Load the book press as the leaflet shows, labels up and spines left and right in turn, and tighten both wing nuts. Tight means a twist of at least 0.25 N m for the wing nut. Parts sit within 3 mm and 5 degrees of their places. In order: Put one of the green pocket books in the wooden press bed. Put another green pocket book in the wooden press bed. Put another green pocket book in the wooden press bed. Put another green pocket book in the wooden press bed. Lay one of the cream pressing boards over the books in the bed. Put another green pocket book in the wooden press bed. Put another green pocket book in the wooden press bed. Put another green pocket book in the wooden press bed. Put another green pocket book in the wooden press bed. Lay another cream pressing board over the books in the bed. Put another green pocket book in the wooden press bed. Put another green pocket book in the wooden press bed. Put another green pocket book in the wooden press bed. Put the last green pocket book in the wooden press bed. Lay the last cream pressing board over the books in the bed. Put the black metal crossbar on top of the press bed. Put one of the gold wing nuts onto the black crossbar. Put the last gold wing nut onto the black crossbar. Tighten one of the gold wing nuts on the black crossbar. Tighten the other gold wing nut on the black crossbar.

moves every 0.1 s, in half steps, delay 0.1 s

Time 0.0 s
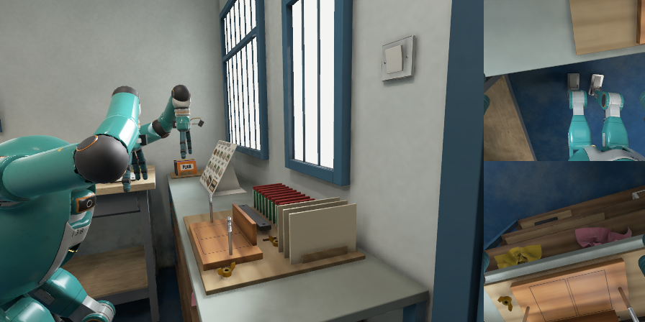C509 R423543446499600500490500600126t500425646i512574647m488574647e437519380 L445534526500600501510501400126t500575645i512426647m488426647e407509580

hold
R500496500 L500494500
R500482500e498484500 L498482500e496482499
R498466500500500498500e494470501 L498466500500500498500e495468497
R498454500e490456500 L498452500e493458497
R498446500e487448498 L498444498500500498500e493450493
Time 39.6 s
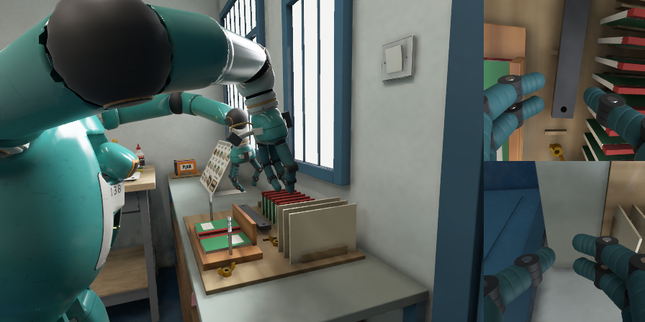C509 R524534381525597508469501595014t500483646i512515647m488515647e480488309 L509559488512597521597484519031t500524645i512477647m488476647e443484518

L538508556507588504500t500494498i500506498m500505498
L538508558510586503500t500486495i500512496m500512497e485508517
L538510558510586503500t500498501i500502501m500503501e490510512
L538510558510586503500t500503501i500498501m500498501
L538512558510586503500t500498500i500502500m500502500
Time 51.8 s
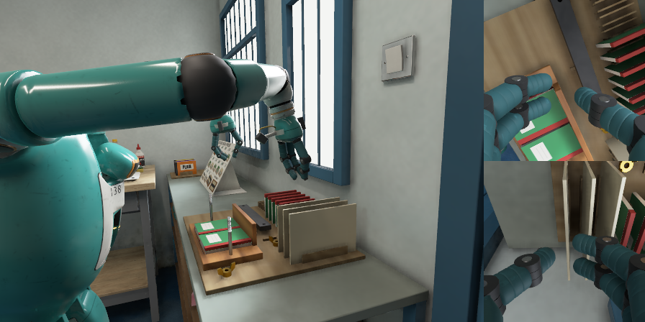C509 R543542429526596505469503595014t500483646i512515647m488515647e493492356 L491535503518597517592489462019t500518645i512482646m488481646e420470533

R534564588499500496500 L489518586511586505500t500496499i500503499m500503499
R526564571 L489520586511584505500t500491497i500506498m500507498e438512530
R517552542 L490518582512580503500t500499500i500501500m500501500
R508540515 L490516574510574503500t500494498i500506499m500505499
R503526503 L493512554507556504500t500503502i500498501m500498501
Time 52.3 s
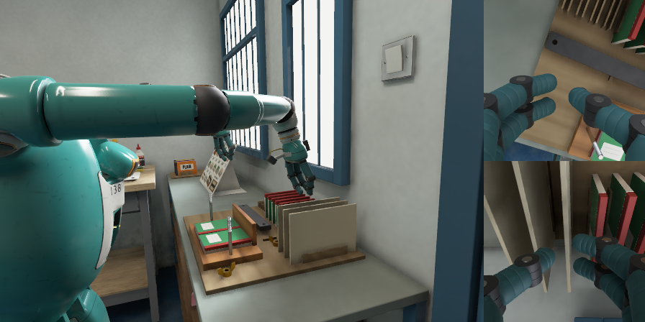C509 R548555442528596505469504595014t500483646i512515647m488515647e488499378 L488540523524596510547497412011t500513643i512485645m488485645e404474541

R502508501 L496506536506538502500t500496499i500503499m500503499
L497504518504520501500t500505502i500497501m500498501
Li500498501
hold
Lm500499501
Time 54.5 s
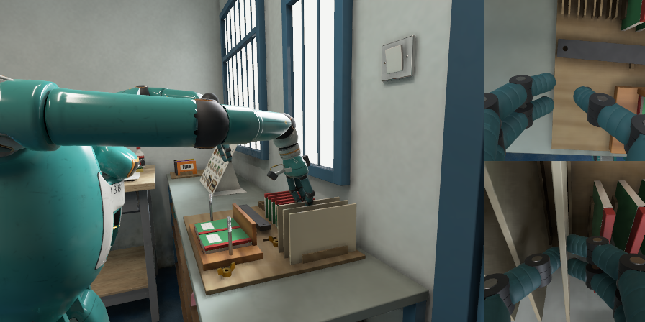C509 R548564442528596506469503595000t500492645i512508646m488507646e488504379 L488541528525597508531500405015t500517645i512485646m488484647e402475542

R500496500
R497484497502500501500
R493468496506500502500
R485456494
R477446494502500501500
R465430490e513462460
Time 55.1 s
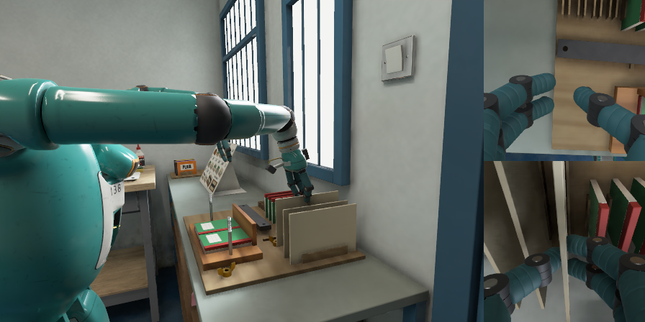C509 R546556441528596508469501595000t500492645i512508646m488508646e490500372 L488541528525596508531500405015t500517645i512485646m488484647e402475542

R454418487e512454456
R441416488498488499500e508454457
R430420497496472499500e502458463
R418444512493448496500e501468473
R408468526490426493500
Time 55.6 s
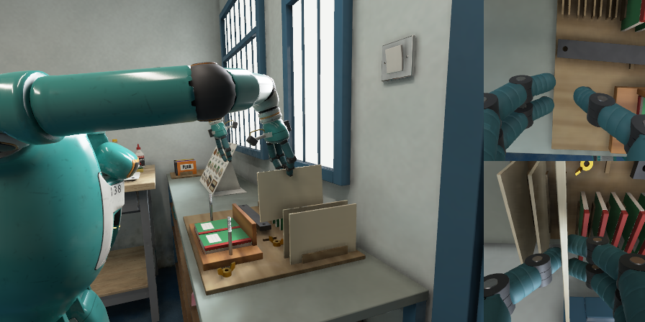C509 R530535439528595511455503589000t500492645i512508646m488508646e492489362 L488541528525596508531500405015t500517645i512485646m488484647e402475542

R407482530488416490500
R408484533489414489500
R408496533491414487500
R408506533494414486500
R410516531495414486500
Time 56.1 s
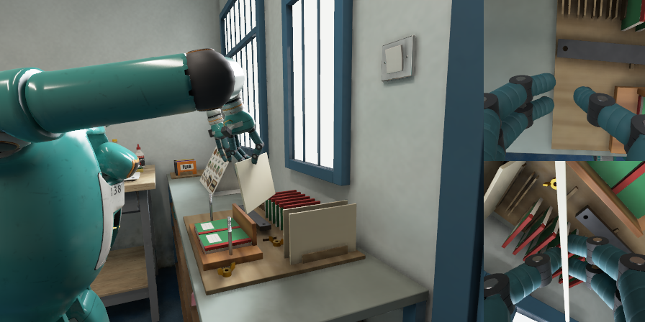C509 R504532448526594524406518530000t500492645i512508646m488508646e492488360 L488541528525597508531500405015t500517645i512485646m488484647e402475542

R415526530498416485500
R431548524499434487500
R450564515498456493500
R473558509499478498500
R489542503
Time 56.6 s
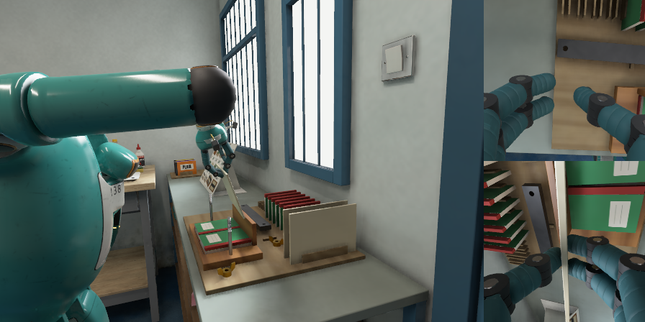C509 R485545455518592535409529471000t500492645i512508646m488508646e492496361 L488541528525597508531500405015t500517645i512485646m488484647e402475542

R498524499
R500508500
R500500500500500500500
hold
hold
hold
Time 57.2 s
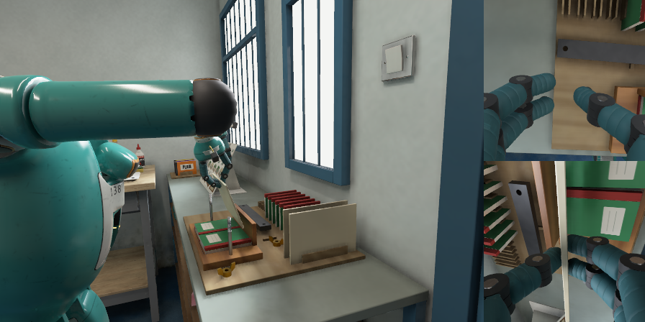C509 R485548455518592535409529471000t500492645i512508646m488508646e492498361 L488541528525597508531500405015t500517645i512485646m488484647e402475542

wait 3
R513516497502498501500
R524532494501496502500
R523538492499498504500
R518534495499498504500t500521488i500483492m500482491
R511520499t500508497i500494498m500494498
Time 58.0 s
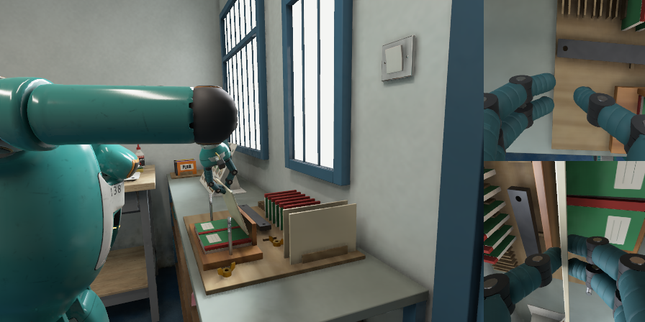C509 R489555453515592536409527469000t500492645i512508646m488508646e492502359 L488541528525597508531500405015t500517645i512485646m488484647e402475542

Rt500499500i500501500m500501500
Rt500498500i500502500m500502500
Rt500497499i500503499m500503499
Rt500496499i500504499m500504499
Rt500487500i500512500m500512500
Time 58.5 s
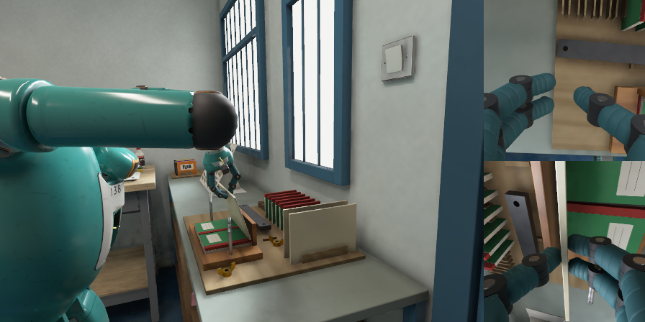C509 R490556454514592536409527469005t500489645i512511646m488511646e492503358 L488541528525597508531500405015t500517645i512485646m488484647e402475542

Rm500512500
hold
Ri500504500m500504500
R500502500t500496500i500504500m500504500
R497508503495502496500t500489500i500512500m500511500
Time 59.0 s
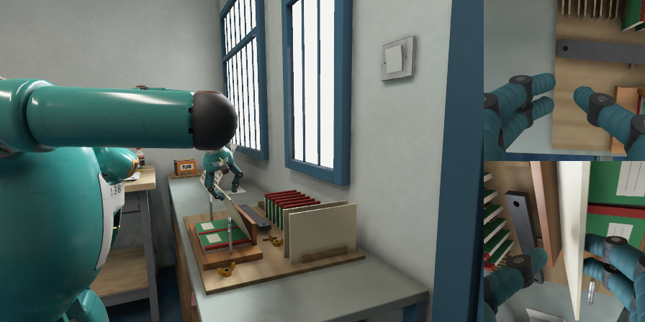C509 R490556453514592536409527469029t500476645i512522647m488523646e492503358 L488541528525597508531500405015t500517645i512485646m488484647e402475542

R491516504489504495500t500487500i500513500m500512500e496488528
R481522501487506494500t500490500
R469526498488506492500m500505500
R460538493485506494500
R460542493485504494500
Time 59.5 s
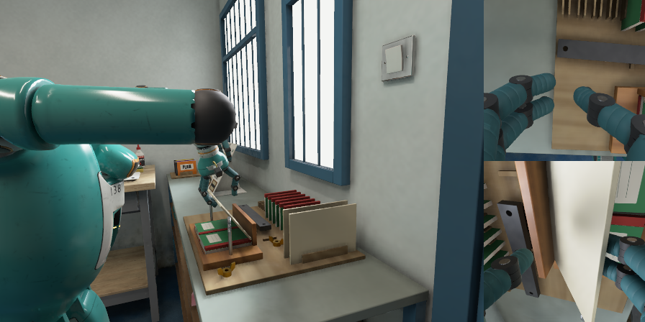C509 R485562453521594526409528470054t500464645i512535647m488535647e491502367 L488541528525597508531500405015t500517645i512485646m488484647e402475542

R460546493487504494500
R462550494488506492500
R467552493488506492500
R472550494487504494500
R479542494
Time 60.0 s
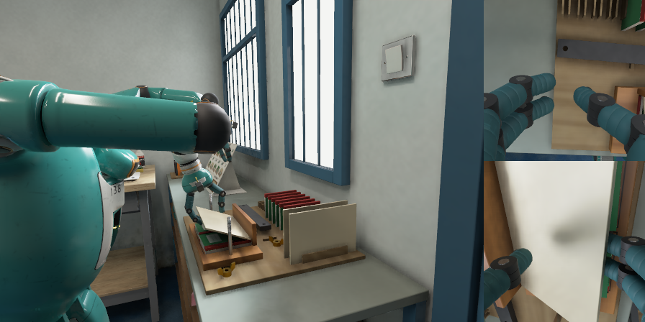C509 R475576451527595512409530470055t500463645i512536647m488536647e488508377 L488541528525597508531500405015t500517645i512485646m488484647e402475542

R479530494498502499500
R475518491
R474512491
R483506495
hold
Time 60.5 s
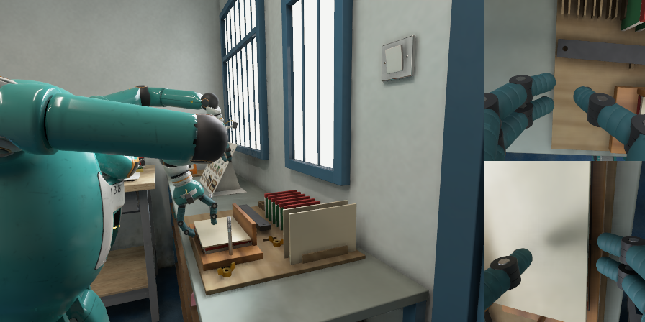C509 R469582449528595510409530471055t500463645i512536647m488536647e487512379 L488541528525597508531500405015t500517645i512485646m488484647e402475542

R500500500
hold
R500496500
R498474499
R499446498t500501500
R505418491500506500500t500504500i500497500m500497500
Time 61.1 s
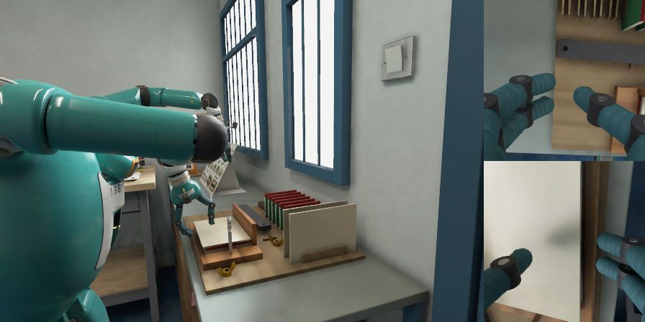C509 R468578449528595510409530471055t500463645i512536647m488536647e487508378 L488541528525597508531500405015t500517645i512485646m488484647e402475542

R512400478501512502500t500503500
R532400459505526505500t500506499i500495499m500495499
R550406441508538508500t500515497i500488498m500488498 L504500499
R560412432508544508500t500502500i500499500m500499500 L521498491
R563414428508548508500t500509498i500492499m500493499 L542494483498500499500
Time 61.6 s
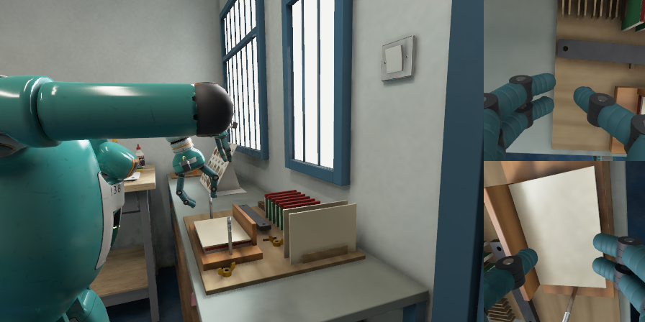C509 R476552438526596508404526494037t500474644i512528646m488528646e492495363 L489541528525597508531500405015t500517645i512484646m488484647e404475541

R563416430508548510500t500498502i500499501m500499501 L572492472
R563416428508548508500t500504500i500496500m500496500 L596494462498500499500e593504464
R569426422510552509500t500513497i500490498m500490498e493462413 L610514454498500499500e607512451
R573442416512554508500t500503501i500496501m500496501e486470409 L614540455498500499500
R577466409513558504500i500497501m500497501 L607566459
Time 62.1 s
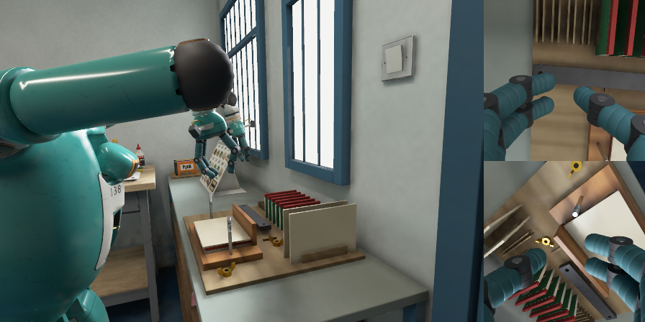C509 R494530417521598506410517541023t500482643i512521645m488522645e491485338 L512542518525597506530498405015t500517645i512484646m488484647e429479530

R580496406514562502500t500501500i500499500m500499500 L593588464499500498500
R582516405516562502500t500514495i500490497m500490497 L579592470
R580524406516560500500t500501500i500498500m500498500 L565584474499500498500
R572524414515556498500t500504499i500496499m500496499 L540568484
R559522429511548499500t500495503i500501502m500501502 L516548494
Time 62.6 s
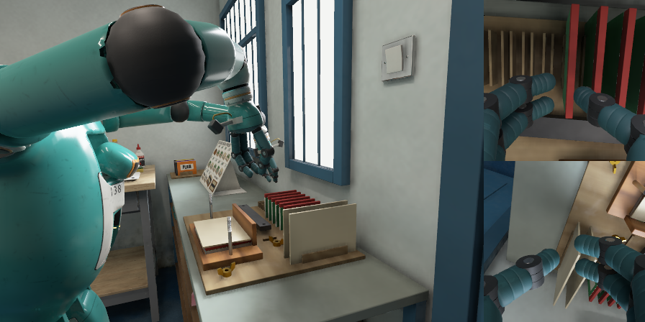C509 R516531392522597508447505585013t500486643i512516645m488516645e483489314 L535563509525597504530496405015t500517645i512484646m488484647e447495513

R543516450508534500500t500502500i500499500m500499500 L503524503
R528510466504522499500t500510497i500492498m500492498 L499510502
R515506483502512499500t500501500i500499500m500499500
Rt500506498i500494499m500494499
R500500500t500492503i500504502m500504502
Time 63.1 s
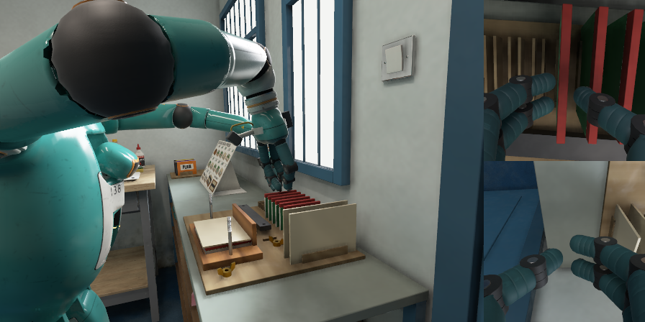C509 R525535382525597508470499595005t500490643i512512645m488513645e480490309 L536568509526596505530496405015t500517645i512484646m488484647e448497513

hold
hold
hold
L501512502
L501524502500498500500
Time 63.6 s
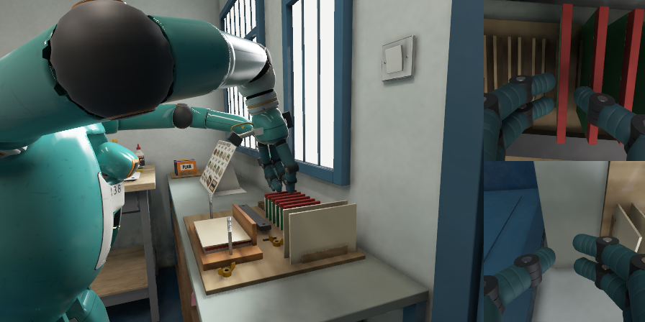C509 R525534382525597508470500595015t500483645i512516646m488516646e480490309 L536568509526596505530496405015t500517645i512484646m488484647e448497513

L500528500
L500520500t500497500i500503500m500504500
L500510500t500496500i500504500m500505500
L500504500m500505500
Lt500496500i500504500m500505500
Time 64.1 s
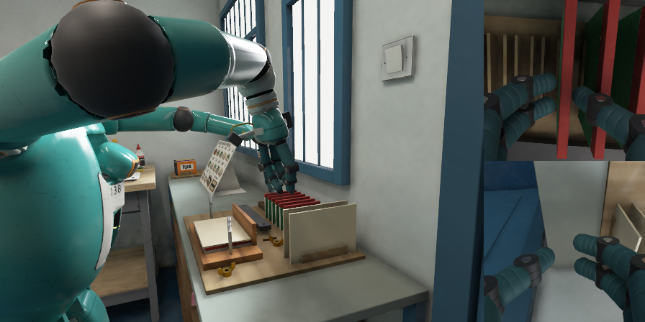C509 R525534382525597508469500595015t500483645i512516646m488516646e480490309 L536573509526596505531496405010t500514645i512487646m488487647e448500512

Lt500496501i500504501m500505500
Lt500501500i500504500m500501499
Lt500495498i500503499m500505498
Lt500484491i500511494m500513494
L500498500t500473485i500518490m500520490
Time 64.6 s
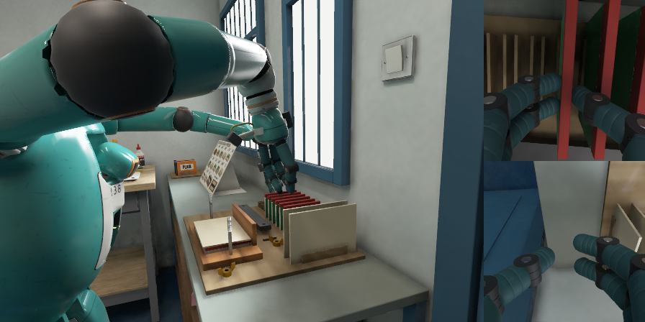C509 R525534382525597508469500595015t500483645i512516646m488516646e480490309 L536574509526596505531497405004t500512645i512491646m488490646e448500512

L498484499502500501500t500471483i500521489m500523489
L495468496506500502500
L487456494t500473484m500522489
L479450492502500501500
L468436489
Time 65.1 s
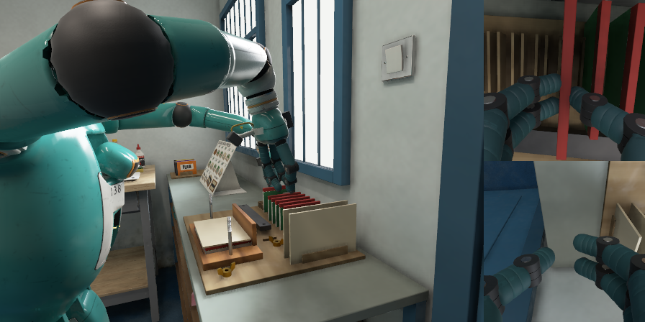C509 R525534382525597508469500595015t500483645i512516646m488516646e480490309 L533565508525596508531500405003t500510645i512491646m488491646e446494515

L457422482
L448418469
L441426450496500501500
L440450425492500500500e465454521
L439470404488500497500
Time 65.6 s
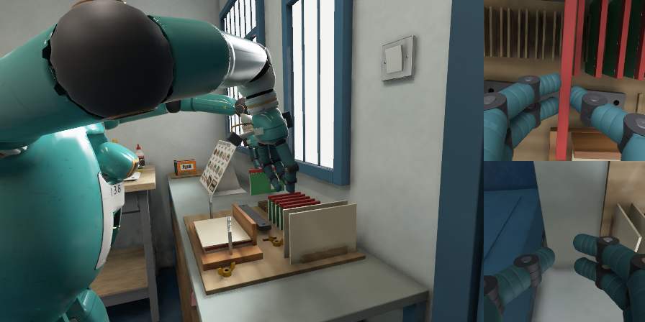C509 R525534382525597508469500595015t500483645i512516646m488516646e480490309 L518546497526596505531497405003t500510645i512491646m488491646e436479524

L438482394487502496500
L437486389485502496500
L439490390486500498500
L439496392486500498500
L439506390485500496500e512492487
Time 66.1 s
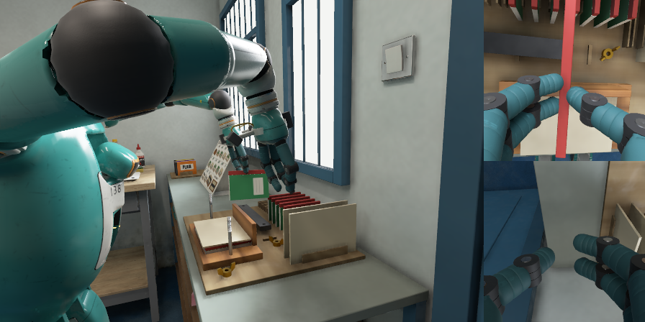C509 R525534382525597508469500595015t500483645i512516646m488516646e480490309 L501543467530595494530484406000t500500640i512498643m488498644e434475524

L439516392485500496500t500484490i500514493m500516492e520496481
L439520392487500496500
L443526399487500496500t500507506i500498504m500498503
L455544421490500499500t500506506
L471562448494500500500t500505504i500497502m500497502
